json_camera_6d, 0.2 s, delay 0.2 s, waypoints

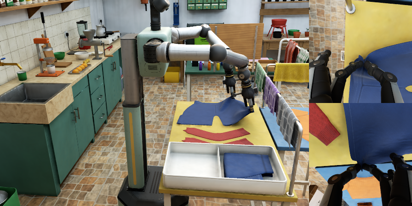R 612 36 1871, 30 90 31, 16 -37 92, 0, tips 0 -7 143, 23 78 145, 0 11 145, -23 77 145. L 575 -54 2192, 22 91 35, -15 38 -91, 0, tips 0 17 144, 23 -78 145, 0 0 145, -23 -87 141. Base. Camera 869, -4 -93 -37
{"right": {"position": [0.612, 0.036, 1.871], "rotation": [-0.941, 0.225, 0.252, 0.157, -0.370, 0.916], "gripper": 0.000, "thumb": [0.000, -0.007, 0.143], "index": [0.023, 0.078, 0.145], "middle": [0.000, 0.011, 0.145], "ring": [-0.023, 0.077, 0.145]}, "left": {"position": [0.575, -0.054, 2.192], "rotation": [0.964, -0.147, -0.220, -0.149, 0.382, -0.912], "gripper": 0.000, "thumb": [0.000, 0.017, 0.144], "index": [0.023, -0.078, 0.145], "middle": [0.000, 0.000, 0.145], "ring": [-0.023, -0.087, 0.141]}, "base": [0.000, 0.000, 0.000]}

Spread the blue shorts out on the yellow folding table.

{"right": {"position": [0.585, 0.006, 1.864], "rotation": [-0.942, 0.225, 0.250, 0.156, -0.368, 0.917], "gripper": 0.000, "thumb": [0.000, 0.019, 0.125], "index": [0.023, 0.077, 0.145], "middle": [0.000, -0.032, 0.112], "ring": [-0.023, 0.078, 0.145]}, "left": {"position": [0.558, -0.073, 2.187], "rotation": [0.968, -0.134, -0.212, -0.149, 0.373, -0.916], "gripper": 0.000, "thumb": [0.000, -0.015, 0.126], "index": [0.023, -0.078, 0.145], "middle": [0.000, 0.041, 0.109], "ring": [-0.023, -0.089, 0.141]}, "base": [-0.001, 0.000, 0.000]}
